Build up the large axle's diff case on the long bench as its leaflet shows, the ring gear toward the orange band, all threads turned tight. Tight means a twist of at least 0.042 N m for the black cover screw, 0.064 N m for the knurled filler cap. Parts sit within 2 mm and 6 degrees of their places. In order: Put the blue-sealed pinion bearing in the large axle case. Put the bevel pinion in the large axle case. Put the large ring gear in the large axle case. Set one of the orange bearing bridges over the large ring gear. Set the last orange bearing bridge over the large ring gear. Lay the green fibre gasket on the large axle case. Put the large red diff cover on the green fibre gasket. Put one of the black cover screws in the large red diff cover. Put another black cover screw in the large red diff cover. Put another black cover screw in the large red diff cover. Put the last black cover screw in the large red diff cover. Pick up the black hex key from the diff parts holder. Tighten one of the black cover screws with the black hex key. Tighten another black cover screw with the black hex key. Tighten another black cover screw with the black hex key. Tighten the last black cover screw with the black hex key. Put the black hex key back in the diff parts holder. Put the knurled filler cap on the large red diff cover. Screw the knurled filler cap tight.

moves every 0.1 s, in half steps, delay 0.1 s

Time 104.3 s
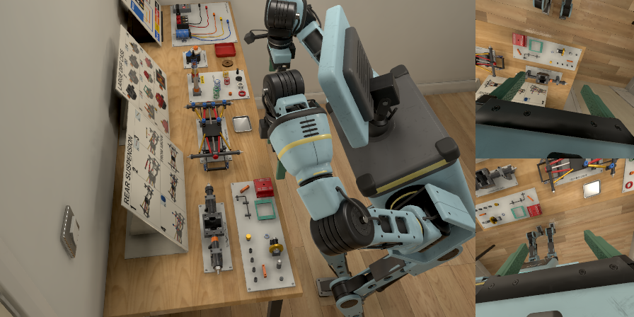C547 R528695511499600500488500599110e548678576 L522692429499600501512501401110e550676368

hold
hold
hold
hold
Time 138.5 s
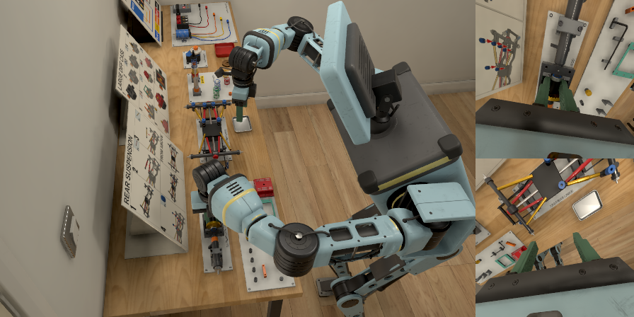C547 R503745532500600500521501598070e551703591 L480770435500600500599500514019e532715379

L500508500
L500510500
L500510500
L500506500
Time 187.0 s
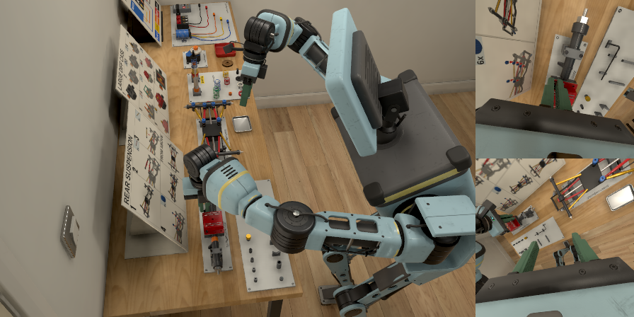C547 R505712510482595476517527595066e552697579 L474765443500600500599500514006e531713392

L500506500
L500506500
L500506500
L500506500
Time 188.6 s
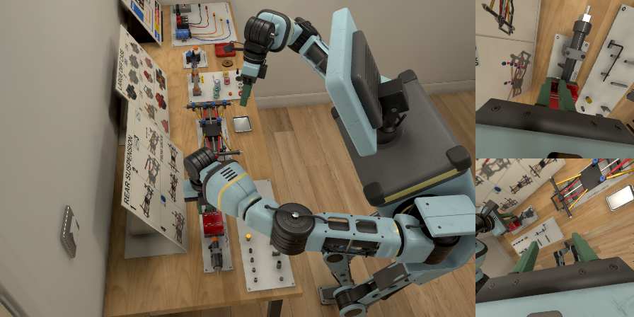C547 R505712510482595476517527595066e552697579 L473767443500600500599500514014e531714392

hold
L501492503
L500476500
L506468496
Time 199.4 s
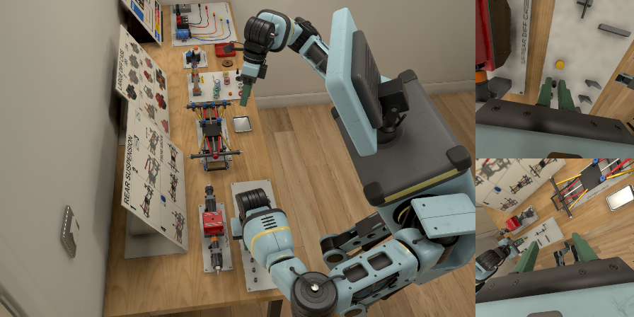C547 R505712510482595476517527595066e552697580 L508782421500600500599500514014e540721351

hold
hold
hold
hold
L500494500
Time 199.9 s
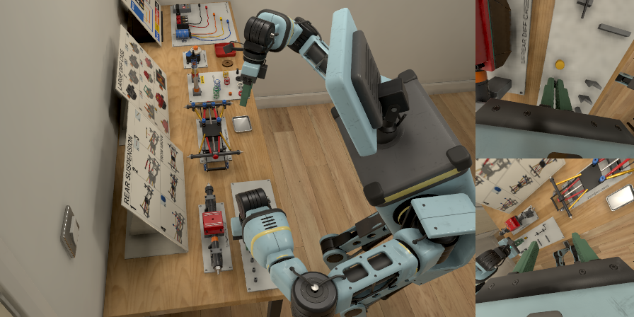C547 R505712510482595476517527595066e552697580 L508782421500600500599500514006e540721351

L500488500e501486496
L500482500
L500476500
L497458503
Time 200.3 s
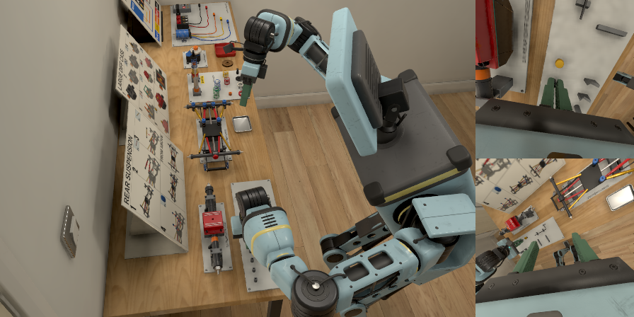C547 R505712510482595476517527595066e552697580 L508780421500600500599500514005e540719351

L493442506
L485434516
L476436523
L465448533
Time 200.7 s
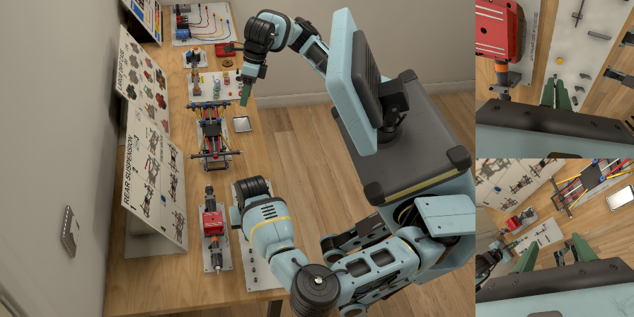C547 R505712510482595476517527595066e552697580 L507768423500600500599500514005e539714353

L457464543
L444478553
L434490562
L428498568
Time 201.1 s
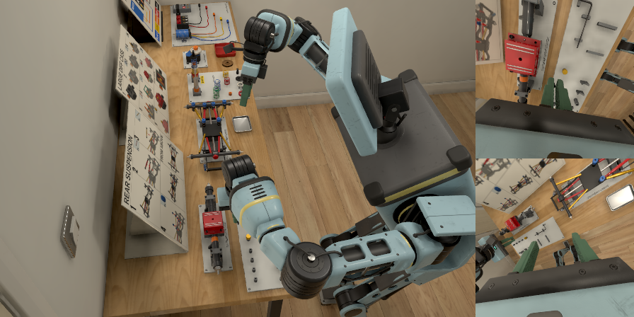C547 R505712510482595476517527595066e552697580 L497759432500600500599500514005e535710365

L431504565
L458516541
L483524515
L496520500
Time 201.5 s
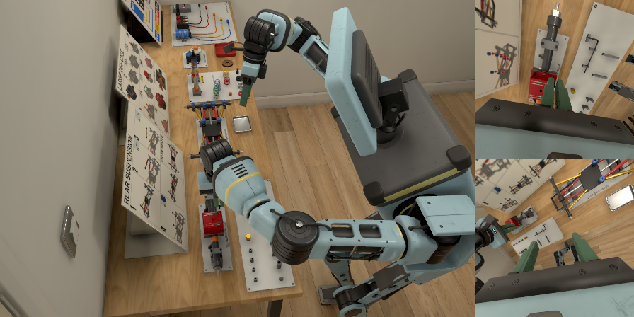C547 R505713511482595476517527595066e552697580 L484760445501600500599500514005e531710384

L498512499
hold
hold
hold
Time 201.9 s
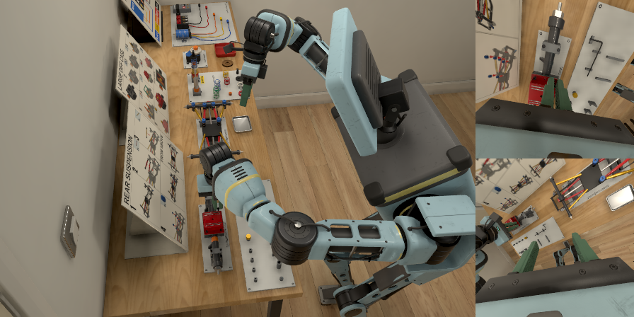C547 R505712510482595476517527595066e552697580 L484763445500600500599500514005e531712384

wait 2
L500502500
L502506501
L503510499
L501508498
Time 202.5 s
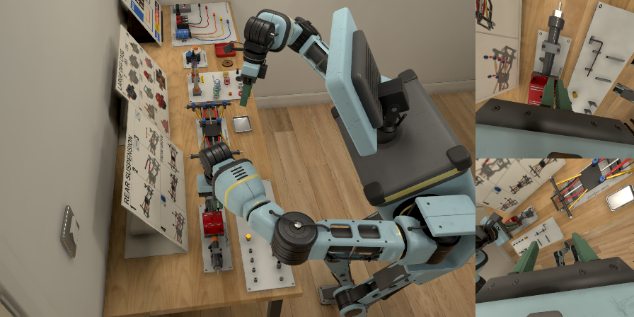C547 R505712510482595476517527595066e552697580 L484763445500600500599500514005e531712384

L500506500
L500506500
L500506500
L500506500
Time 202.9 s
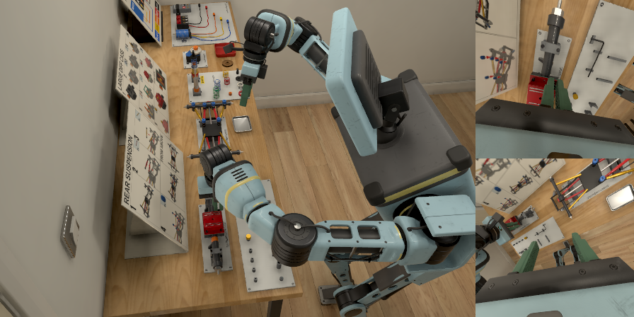C547 R505712510482595476517527595066e552697580 L484765445500600500599500514005e531713384

L500506500
L500506500
L500506500
L500506500
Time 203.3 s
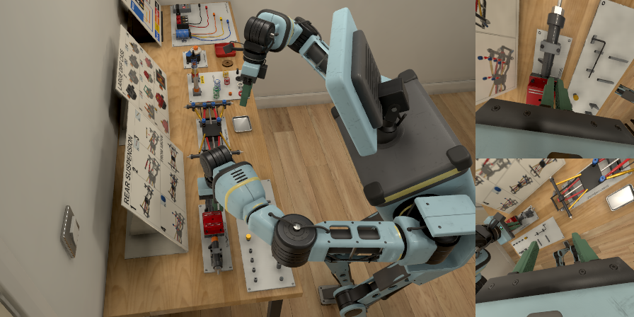C547 R505712510482595476517527595066e552697580 L484766445500600500599500514005e531714384

L500500500
hold
hold
hold
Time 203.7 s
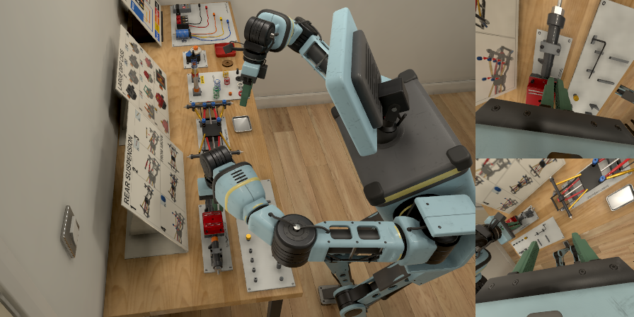C547 R505712510482595476517527595066e552697580 L484767445500600500599500514005e531714384

hold
hold
L500500500500500500510
L500500500500500500509
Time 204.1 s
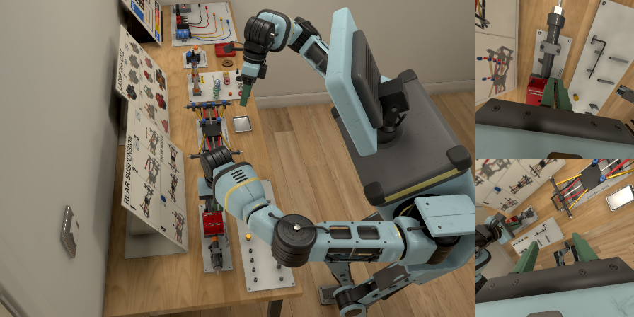C547 R505712510482595476517527595066e552697580 L484767445500600500599500514005e531714384

hold
hold
L500498500
L500490500
L502482501
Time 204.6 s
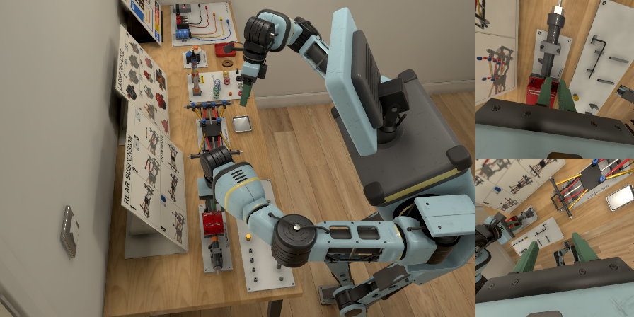C547 R505712510482595476517527595066e552697580 L484767445500600500599500514014e531714384

L510480506
L524484516
L551490533
L573496549
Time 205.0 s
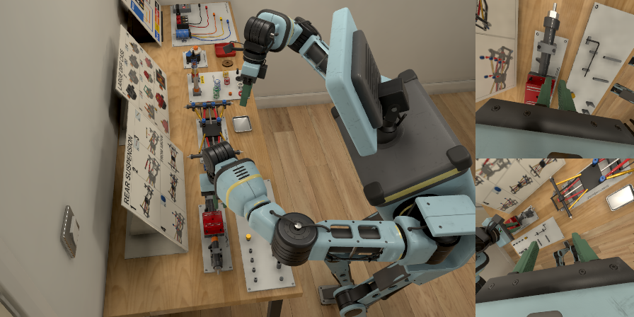C547 R505712510482595476517527595066e552697580 L487763446500600500599500514014e531712384

L575506549
L565520541
L548538530
L530550521
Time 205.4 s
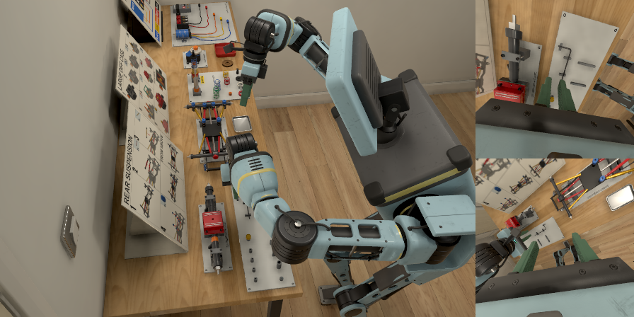C547 R505712510482595476517527595066e552697580 L502764456499600500599501514014e531712385

L519552512
L510546506
L503530503
L500514500
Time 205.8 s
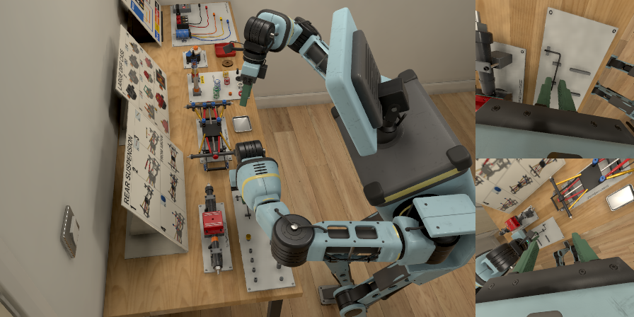C547 R505712510482595476517527595066e552697580 L507775459499600500599501514014e531718386

L500504500
L500502500
hold
hold
L500510500
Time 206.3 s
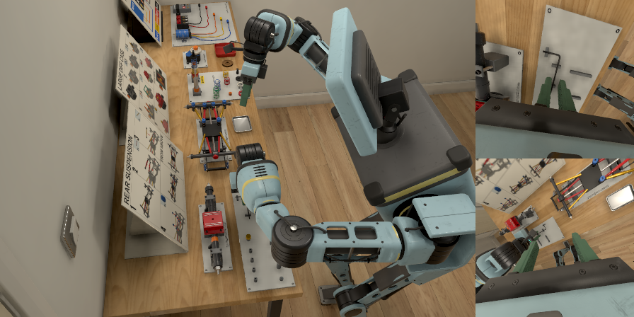C547 R505712510482595476517527595066e552697580 L507777459500600500599500514014e531719386

L500520500
L500528500
L500530500
L500526500
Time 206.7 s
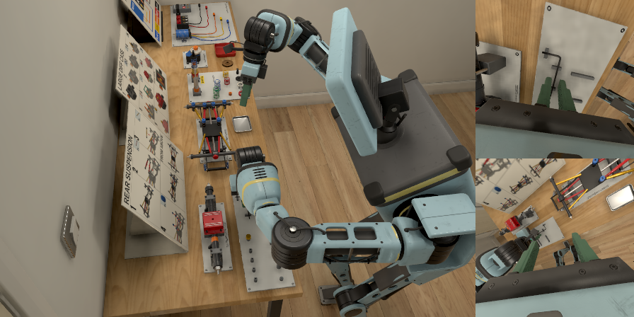C547 R505712510482595476517527595066e552697580 L507781459500600500599500514014e531721387

L500518500
L500508500
hold
hold
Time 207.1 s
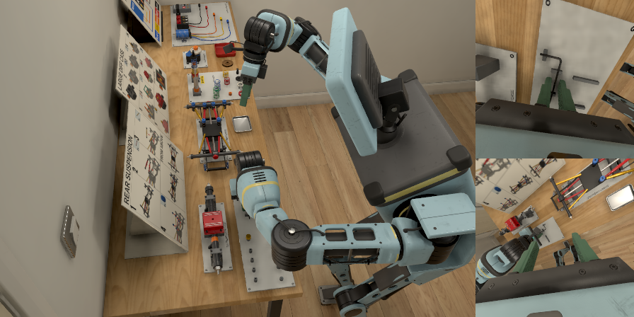C547 R505712510482595476517527595066e552697580 L507785459500600500599500514014e531723387

R500500500500500500460 L500500500501500498486
R500500500500500500460
R500500500500500500460 L500500500500500500500
R500500500500500500470
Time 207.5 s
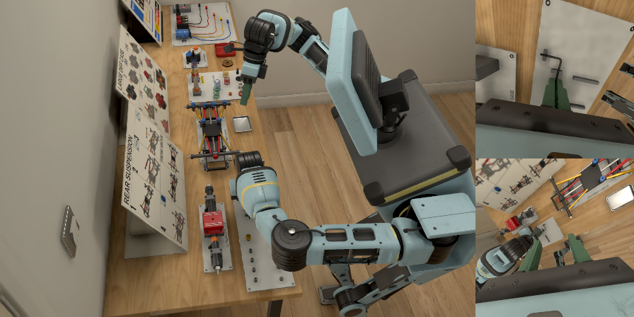C547 R505712510482595476517527595045e552697580 L507785459500600500599500514002e531723387

hold
hold
L500488500
L500466500
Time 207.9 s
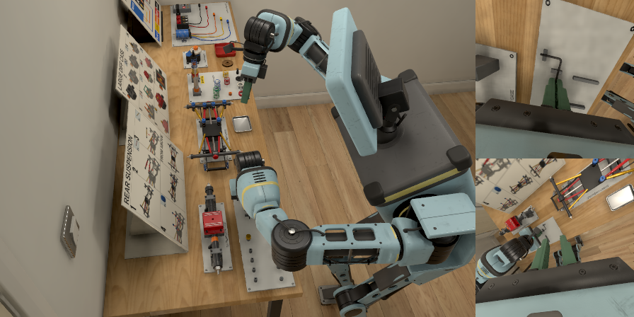C547 R505712510482595476517527595022e552697580 L507785459500600500599500514002e531723387

L500446504511502500500
L502432512529504498500
L502430518544508498500
L502432522553510497500
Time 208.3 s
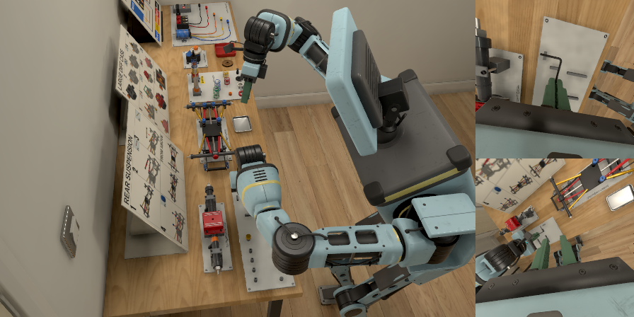C547 R505712510482595476517527595022e552697580 L507772461501599514599498511002e531720382

L503434525555510498500
L502434527556508499500
L502438527557510497500
L503438525557510497500
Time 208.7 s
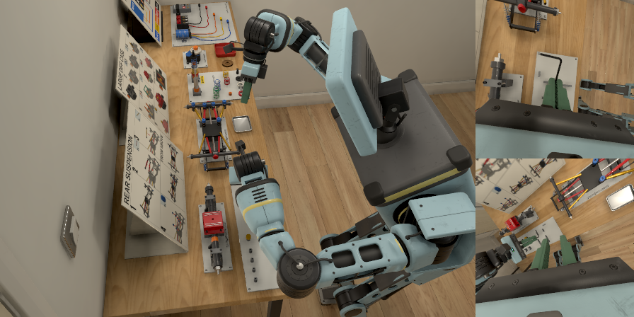C547 R505712510482595476517527595022e552697580 L508757467504585553600494502002e534725369

R503500488503500499500 L503440525557510497500
R506498468507500494500 L504440527557510497500
R510496444513502490500 L502442527556510499500
R511494423518502488500 L503442525556508499500
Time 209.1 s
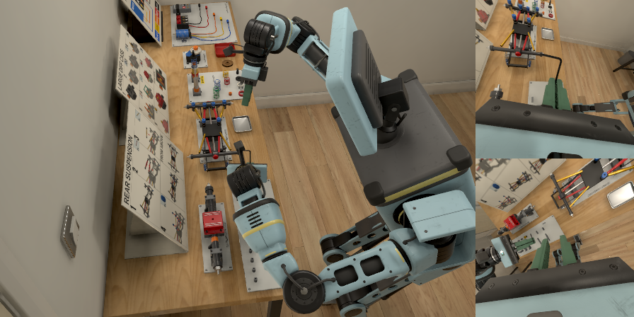C547 R506712506485597479518523596022e550696577 L508744472511555583599493491002e537737363

R516494412519502486500e443452417 L503442525557508497500
R517494408519502484500e448450408 L503442525559510498500
R515494420518502488500 L503448525552510499500
R511496440514502491500 L503462519538506498500
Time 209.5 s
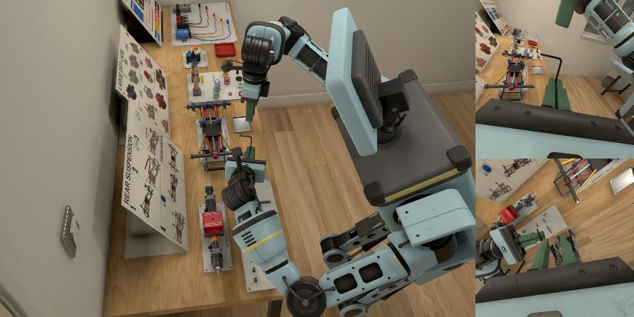C547 R509711487496600494521507597022e537686560 L509732477518516597598497482002e542752367

R509498462507500494500 L501476513524504499500
R505498483503500497500 L501488507513502499500
R500500494 L502494505
L501498503502500501500
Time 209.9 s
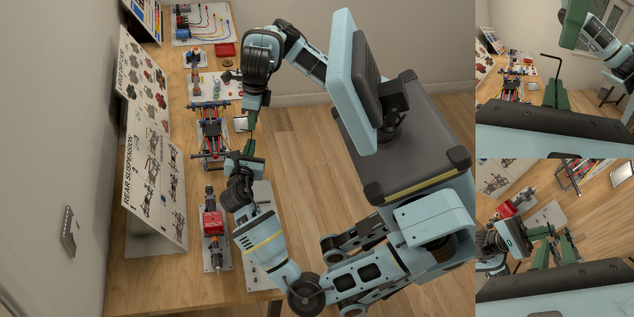C547 R510710480500600500522500598022e533682549 L509727480520500598598500480002e544759373

hold
hold
hold
R501510498500498500500
R500522496503498499500
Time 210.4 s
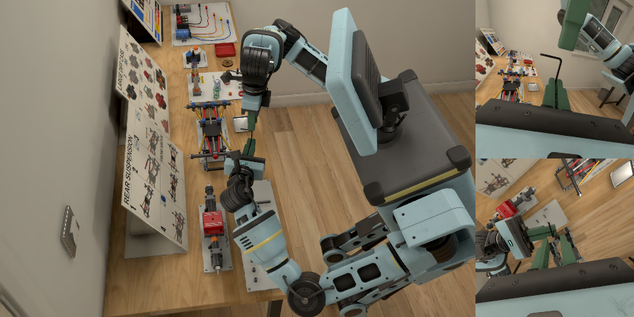C547 R510710479500600499522501598022e532682549 L509727480521500598598500479002e544760373

R499536497503498499500
R501542498503498499500
R500536500
R500526500
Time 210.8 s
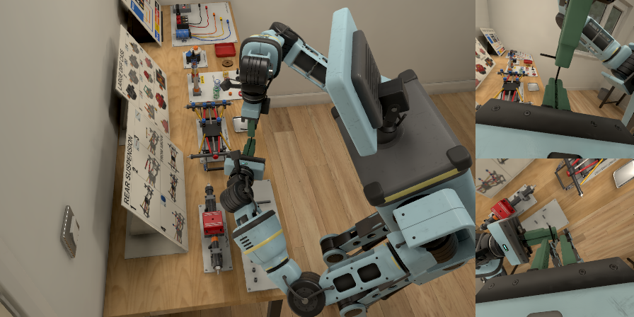C547 R510717479500600501521499598022e531685549 L509727480521500598598500479002e544760373

R500516500
R500510500e503498503
hold
hold
